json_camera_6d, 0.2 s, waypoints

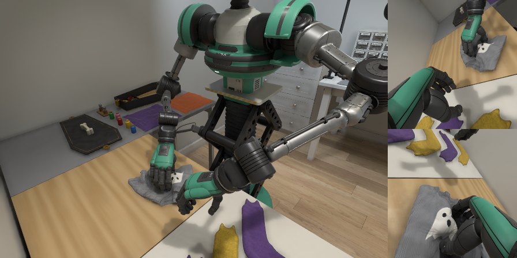R -86 185 795, 3 89 46, -15 46 -87, 61, tips 16 7 124, 21 81 125, 4 83 125, -13 77 122, -27 79 109. L 19 194 558, -2 85 53, 90 24 -36, 36, tips 15 -21 125, 21 -72 125, 4 -72 125, -12 -73 121, -27 -75 110. Base. Camera 1330, -5 -87 -50
{"right": {"position": [-0.086, 0.185, 0.795], "rotation": [0.988, 0.040, -0.149, -0.151, 0.464, -0.873], "gripper": 0.061, "thumb": [0.016, 0.007, 0.124], "index": [0.021, 0.081, 0.125], "middle": [0.004, 0.083, 0.125], "ring": [-0.013, 0.077, 0.122], "little": [-0.027, 0.079, 0.109]}, "left": {"position": [0.019, 0.194, 0.558], "rotation": [0.432, -0.468, 0.771, 0.902, 0.239, -0.360], "gripper": 0.036, "thumb": [0.015, -0.021, 0.125], "index": [0.021, -0.072, 0.125], "middle": [0.004, -0.072, 0.125], "ring": [-0.012, -0.073, 0.121], "little": [-0.027, -0.075, 0.110]}, "base": [0.000, 0.000, 0.000]}

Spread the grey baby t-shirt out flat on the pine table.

{"right": {"position": [-0.087, 0.188, 0.792], "rotation": [0.997, 0.002, -0.081, -0.073, 0.466, -0.882], "gripper": 0.058, "thumb": [0.015, 0.009, 0.124], "index": [0.021, 0.082, 0.125], "middle": [0.004, 0.084, 0.125], "ring": [-0.013, 0.078, 0.122], "little": [-0.027, 0.079, 0.109]}, "left": {"position": [0.019, 0.194, 0.558], "rotation": [0.432, -0.468, 0.771, 0.902, 0.239, -0.360], "gripper": 0.036, "thumb": [0.015, -0.021, 0.125], "index": [0.021, -0.072, 0.125], "middle": [0.004, -0.072, 0.125], "ring": [-0.012, -0.073, 0.122], "little": [-0.027, -0.075, 0.110]}, "base": [0.000, 0.000, 0.000]}
